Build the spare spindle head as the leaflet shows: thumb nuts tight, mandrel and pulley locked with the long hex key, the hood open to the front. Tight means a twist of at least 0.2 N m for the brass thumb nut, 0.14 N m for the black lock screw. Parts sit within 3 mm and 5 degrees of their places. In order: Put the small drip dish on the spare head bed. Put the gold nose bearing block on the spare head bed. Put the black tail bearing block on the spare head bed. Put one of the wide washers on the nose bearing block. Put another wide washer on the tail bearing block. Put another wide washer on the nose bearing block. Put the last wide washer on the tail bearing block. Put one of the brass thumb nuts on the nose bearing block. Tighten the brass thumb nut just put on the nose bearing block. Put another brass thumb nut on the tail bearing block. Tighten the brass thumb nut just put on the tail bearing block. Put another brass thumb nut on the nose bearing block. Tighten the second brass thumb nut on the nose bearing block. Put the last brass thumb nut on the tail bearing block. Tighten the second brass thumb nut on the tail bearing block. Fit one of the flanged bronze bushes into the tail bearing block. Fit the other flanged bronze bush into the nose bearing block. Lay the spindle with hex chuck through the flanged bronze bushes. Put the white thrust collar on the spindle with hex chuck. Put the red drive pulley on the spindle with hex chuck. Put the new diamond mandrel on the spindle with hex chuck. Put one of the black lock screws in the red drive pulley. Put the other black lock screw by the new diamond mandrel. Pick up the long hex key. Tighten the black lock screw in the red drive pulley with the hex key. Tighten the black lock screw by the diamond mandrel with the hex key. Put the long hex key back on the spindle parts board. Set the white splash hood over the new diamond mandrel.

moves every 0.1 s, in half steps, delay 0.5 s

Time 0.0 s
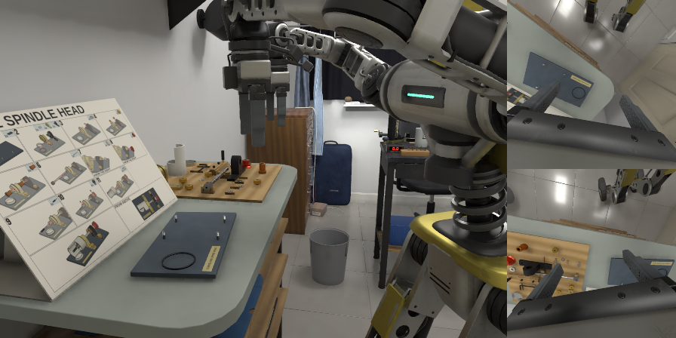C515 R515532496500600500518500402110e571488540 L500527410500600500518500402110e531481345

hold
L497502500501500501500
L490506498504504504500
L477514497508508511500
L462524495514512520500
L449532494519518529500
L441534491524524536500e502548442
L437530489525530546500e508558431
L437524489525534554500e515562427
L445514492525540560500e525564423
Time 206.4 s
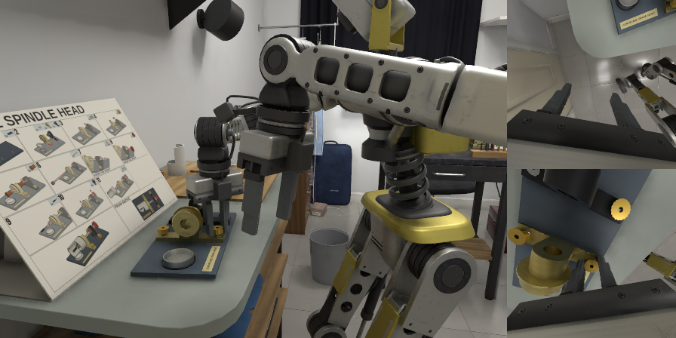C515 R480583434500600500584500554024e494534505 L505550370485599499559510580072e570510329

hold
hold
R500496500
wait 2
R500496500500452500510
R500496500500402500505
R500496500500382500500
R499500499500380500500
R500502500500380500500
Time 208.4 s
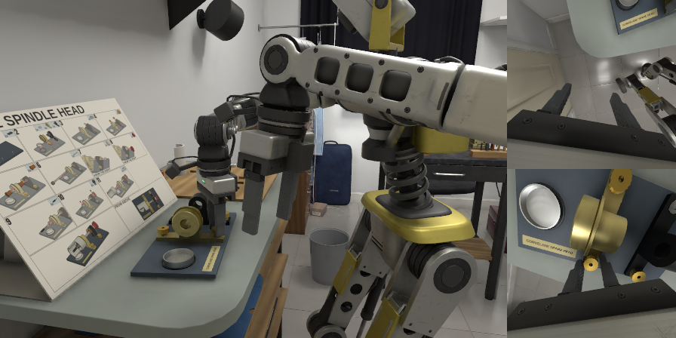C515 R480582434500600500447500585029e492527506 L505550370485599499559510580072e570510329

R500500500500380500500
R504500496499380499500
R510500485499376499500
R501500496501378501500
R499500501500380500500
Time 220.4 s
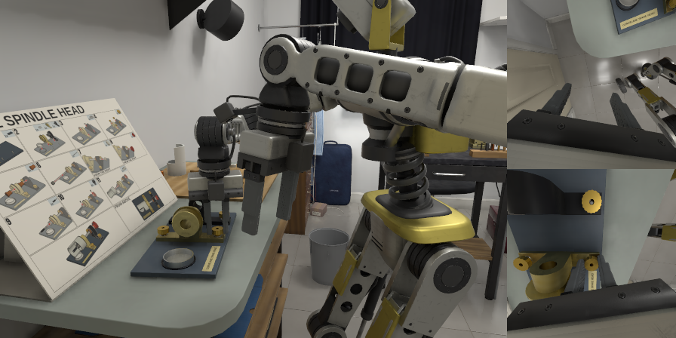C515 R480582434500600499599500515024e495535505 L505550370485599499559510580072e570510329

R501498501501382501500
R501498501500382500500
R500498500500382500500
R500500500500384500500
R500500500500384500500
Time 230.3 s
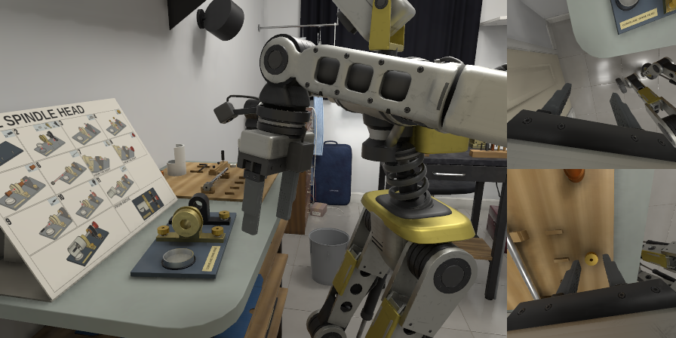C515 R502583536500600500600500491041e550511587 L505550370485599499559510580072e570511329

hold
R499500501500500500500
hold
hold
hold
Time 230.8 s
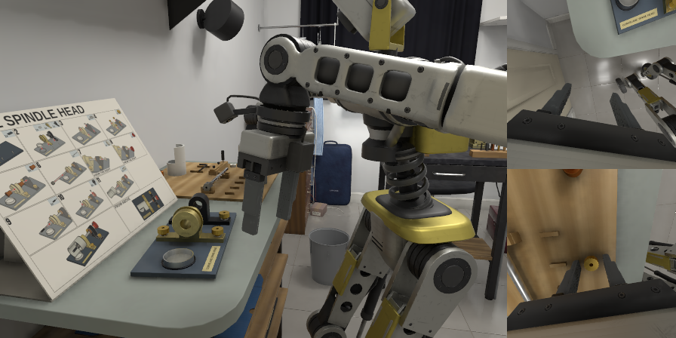C515 R502587536500600500600500491041e549512587 L505550370485599499559510580072e570511329

R501500499500500500490
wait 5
R500468500
R493440493500494500500
R474438461500468500500
R452454427500442500500
R439472409501428499500e385554456
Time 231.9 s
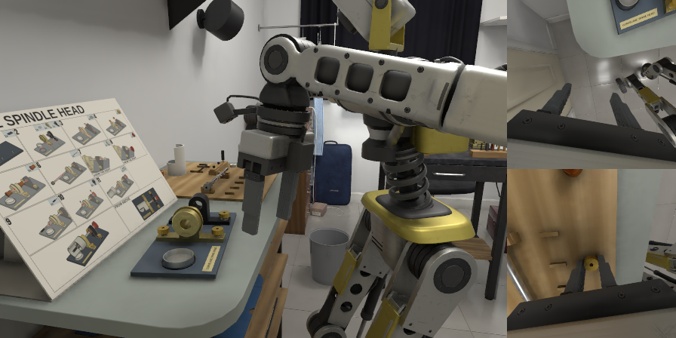C515 R502587536500600500600500491024e549512587 L505550370485599499559510580072e570511329

R435484401500424500500e382548442
R434490400500422500500
R435492401500422500500
R443492410499430501500
R450492420499438501500
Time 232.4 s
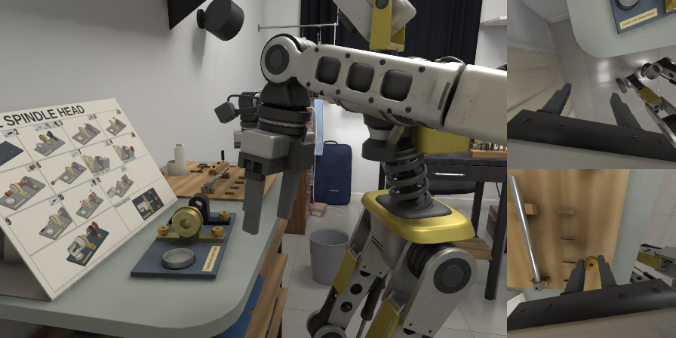C515 R499576530500600500600500507024e542516584 L505550370485599498559510580072e570511329

R452492424500440503500
R449492421499436501500
R443492413499430501500
R438490404500424500500
R434490400500422500500
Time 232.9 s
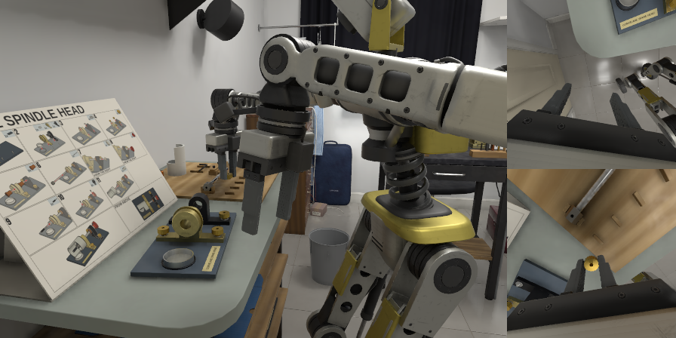C515 R481572505501600501572499570024e513526566 L505550370485599498559510580072e570511329

R435494401499422501500
R442510411499430501500
R453530429499442501500
R471548459499466501500
R489552486
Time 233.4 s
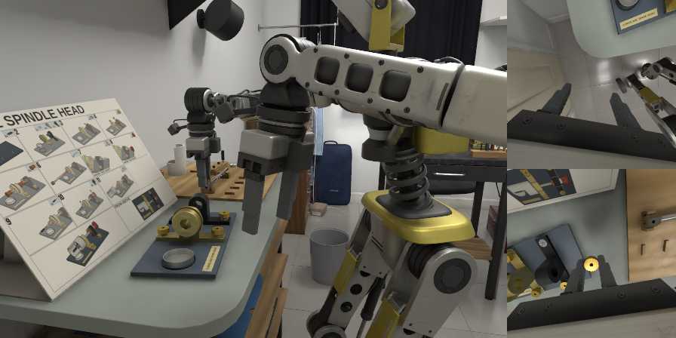C515 R467570483501600500519499598024e497526543 L505550370485599498559510580072e570511329

R499536501499498501500
hold
hold
hold
hold
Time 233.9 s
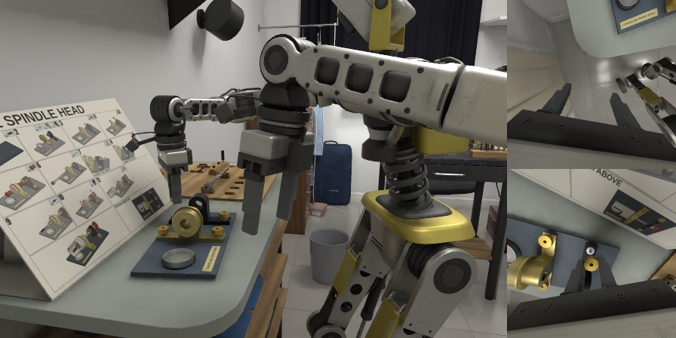C515 R452575459501600501457499590024e491524519 L505550370485599498559510580072e570511329

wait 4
R500502500
R500506500
R501510499
R501510499
R500506500
R500504500
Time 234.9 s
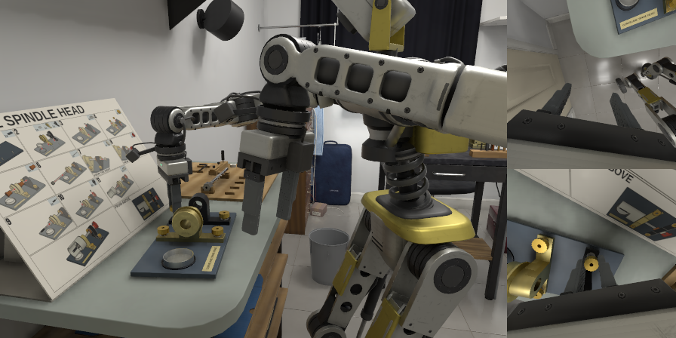C515 R452579460500600500457500590024e492526520 L505550370485599499559510580072e570511329

hold
R500504500
R500504500
R500506500
hold
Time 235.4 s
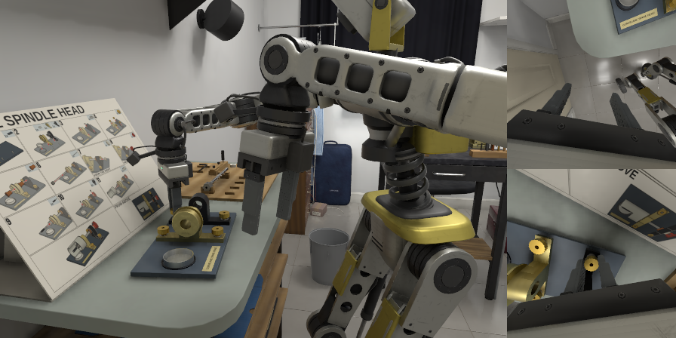C515 R452581460500600500457500590024e492527520 L505550370485599499559510580072e570511329

R500504500
hold
hold
R500504500500542500500
R500504500500584500500
R500504500500602500500
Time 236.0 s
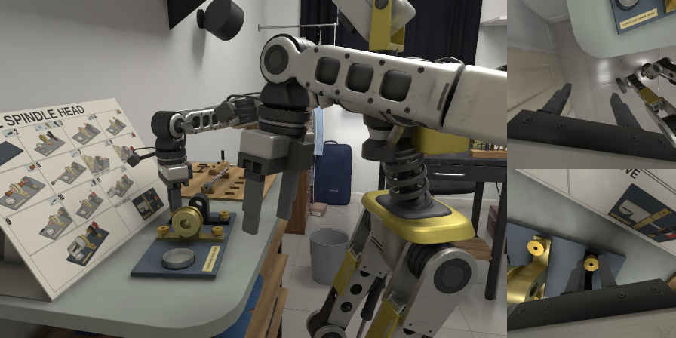C515 R452582460500600500457500590024e492528519 L505550370485599499559510580072e570511329

R500504500500602500500
R500504500500602500500
R500504500500604500500
R501504501500604500500
R501504501500604500500
R501504501500604500500
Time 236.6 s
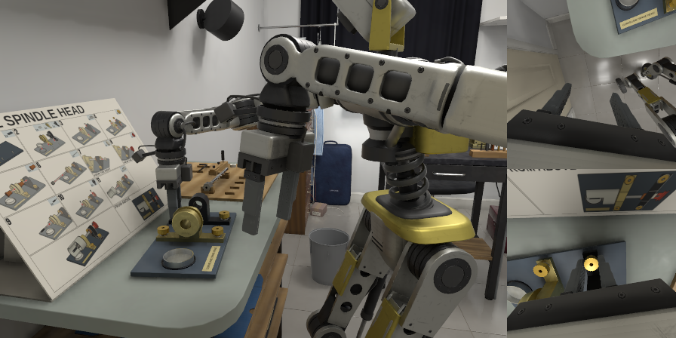C515 R452582459500600500512500599024e492529519 L505550370485599499559510580072e570511329

R501504501500604500500
R501504501500604500500
R501504501500596500500
R503504503501562499500
hold
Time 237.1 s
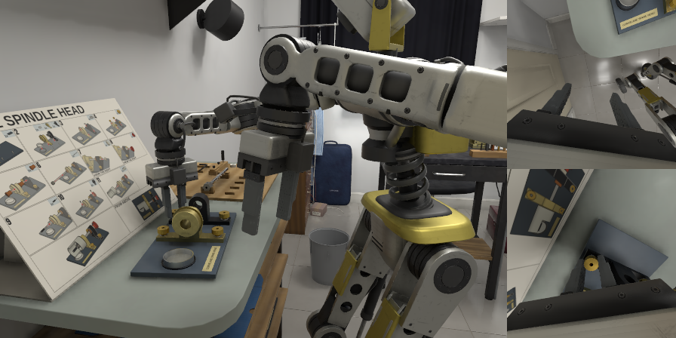C515 R452582459500600500582500557024e493531519 L505550370485599499559510580072e570511329

R503504503501506499500
hold
hold
R500500500500500500500
hold
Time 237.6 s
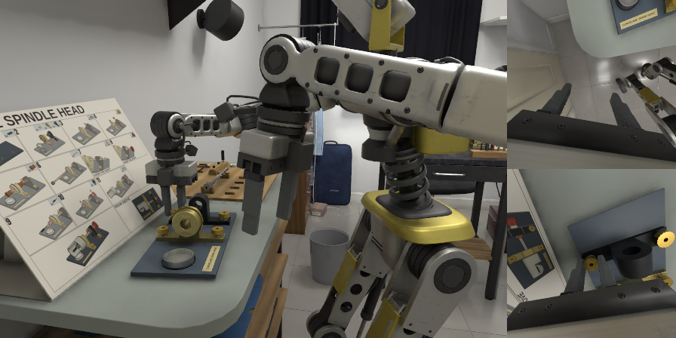C515 R452582459500600500598500478024e494534518 L505550370485599499559510580072e570511329

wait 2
R501502501501452499510
R503504503501404499505
R503502503500384500500
R500500500499382501500
R500500500500380500500
R500500500500380500500
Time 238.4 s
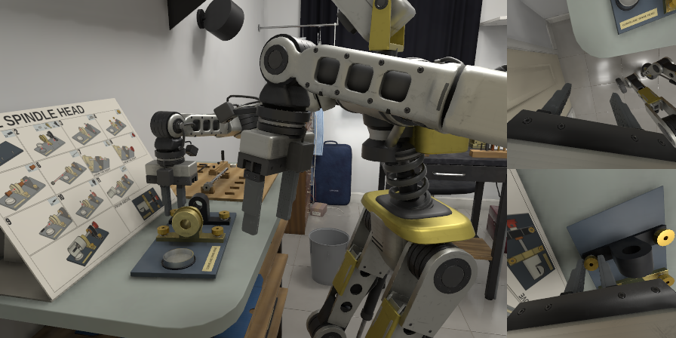C515 R452582459500600500597500477024e494534518 L505550370485599499559510580072e570511329

R500500500500382500500
R500500500500382500500
R500500500500382500500
R500500500500382500500
R500498500500380500500
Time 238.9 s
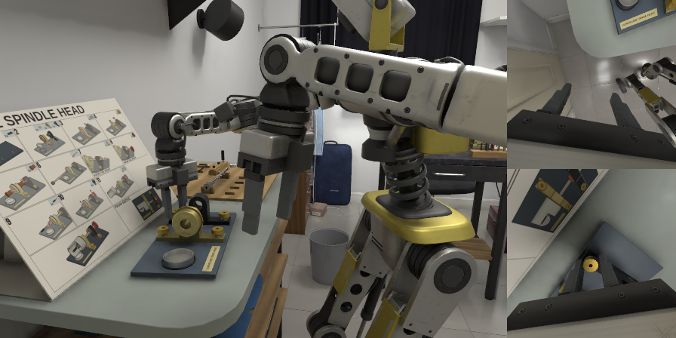C515 R452582460500600501564499577029e493531519 L505550370485599499559510580072e570511329

R500500500500380500500
R500500500500382500500
R500500500500382500500
R500500500500382500500
R500500500500382500500
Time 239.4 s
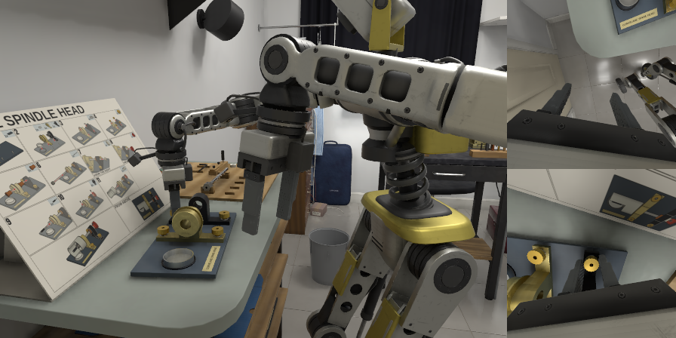C515 R452582459500600500462500593029e492527520 L505550370485599499559510580072e570511329

R500500500501380499500
R500500500501380499500
R499500499499382499500
R500500500499382499500
R500500500500382500500
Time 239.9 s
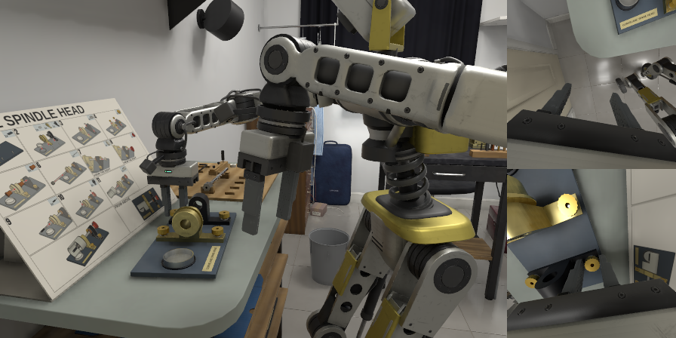C515 R452582460499600500402499520029e491525520 L505550370485599499559510580072e570511329

R500500500500380500500
R500500500500380500500
R500500500500382500500
R500500500500382500500
R500500500500390500500
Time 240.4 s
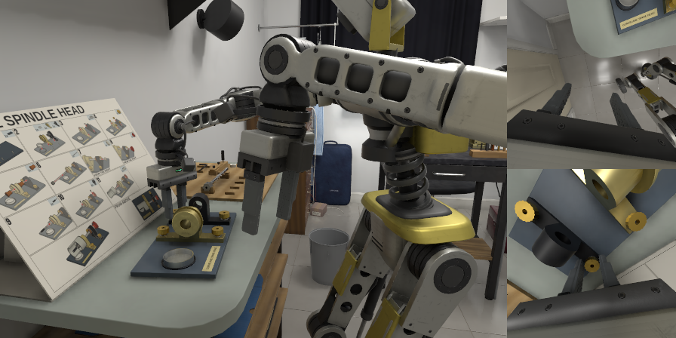C515 R452582459500600500437500423029e491523520 L505550370485599499559510580072e570511329

R500500500500430500500
R500500500500480500487
R500500500500544500500
R501500499500594500500
R500500500500616500500
